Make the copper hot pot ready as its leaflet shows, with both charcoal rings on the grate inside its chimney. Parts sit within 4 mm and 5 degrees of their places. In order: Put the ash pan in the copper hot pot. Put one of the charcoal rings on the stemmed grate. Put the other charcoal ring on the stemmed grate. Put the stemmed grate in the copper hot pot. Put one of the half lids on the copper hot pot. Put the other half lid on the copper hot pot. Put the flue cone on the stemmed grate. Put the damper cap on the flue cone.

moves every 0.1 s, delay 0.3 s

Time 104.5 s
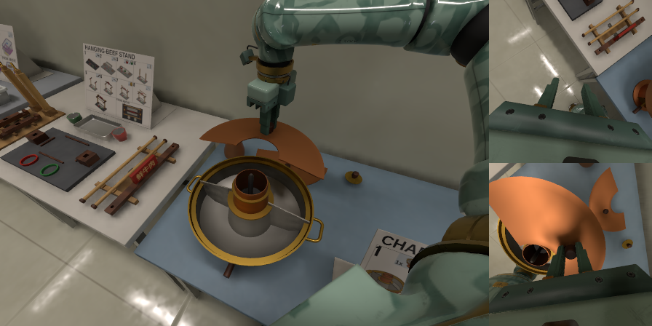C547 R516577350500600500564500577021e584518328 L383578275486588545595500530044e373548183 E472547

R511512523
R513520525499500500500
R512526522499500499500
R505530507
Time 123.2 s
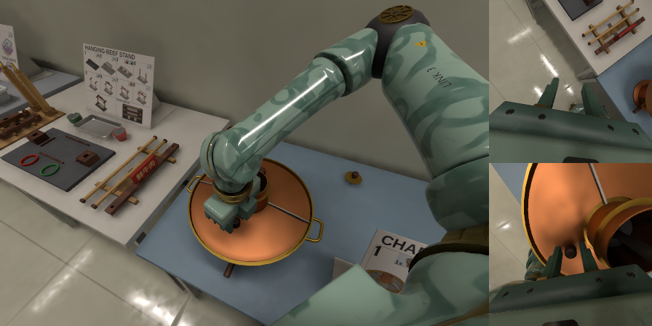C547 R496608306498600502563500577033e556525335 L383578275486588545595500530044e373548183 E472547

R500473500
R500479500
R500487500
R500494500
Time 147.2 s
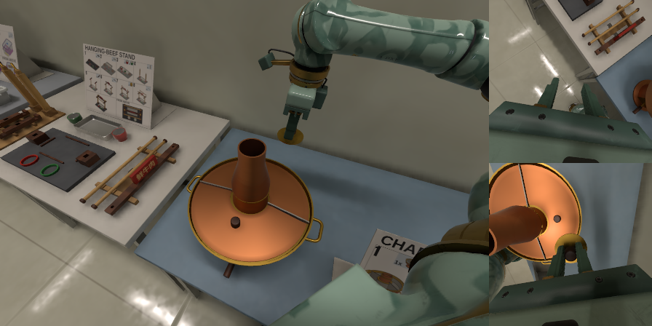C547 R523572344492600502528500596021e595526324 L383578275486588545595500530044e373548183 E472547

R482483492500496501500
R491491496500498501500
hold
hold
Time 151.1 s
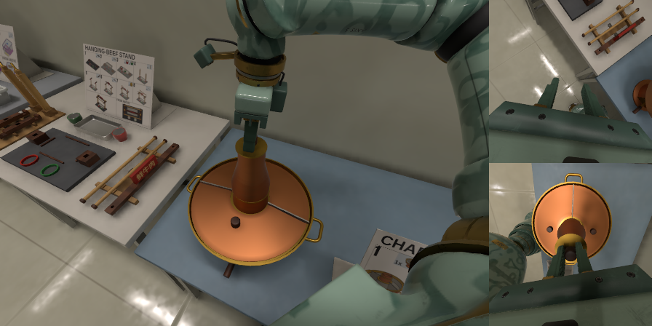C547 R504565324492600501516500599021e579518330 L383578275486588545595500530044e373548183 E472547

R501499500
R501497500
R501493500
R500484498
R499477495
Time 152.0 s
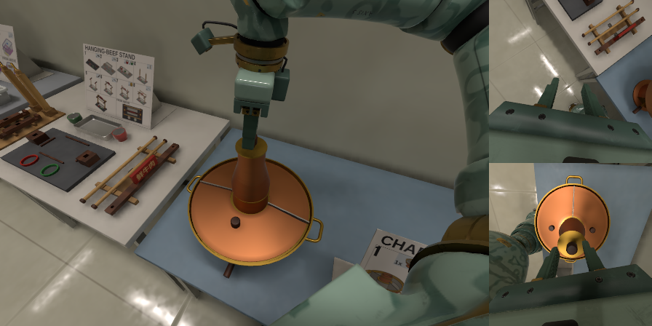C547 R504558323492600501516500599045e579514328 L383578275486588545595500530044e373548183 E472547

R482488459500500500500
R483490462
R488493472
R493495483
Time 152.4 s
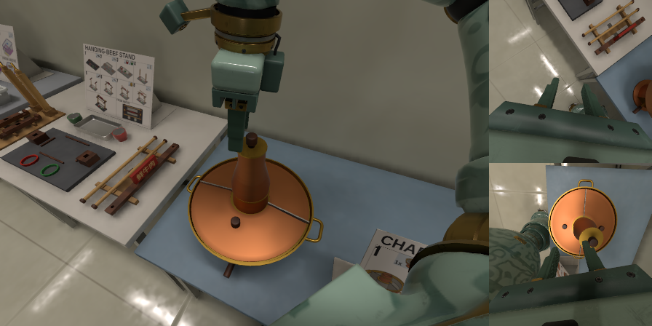C547 R498550310492600501516500599045e571504327 L383578275486588545595500530044e373548183 E472547

R497498492
hold
hold
hold
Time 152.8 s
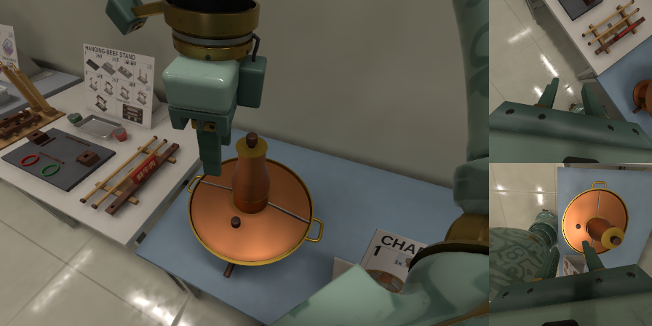C547 R493546297493600502516500599045e563497324 L383578275486588545595500530044e373548183 E472547

hold
hold
hold
hold
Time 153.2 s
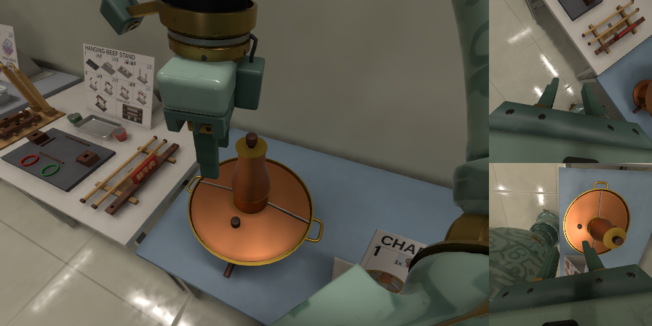C547 R492546296492600501516500599045e562497324 L383578275486588545595500530044e373548183 E472547

hold
hold
hold
hold
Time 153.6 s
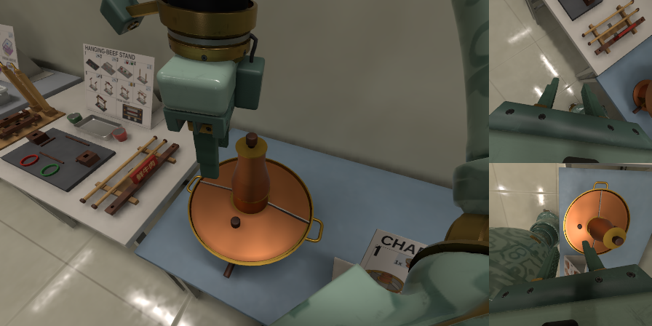C547 R492546296492600501516500599045e563497324 L383578275486588545595500530044e373548183 E472547

done
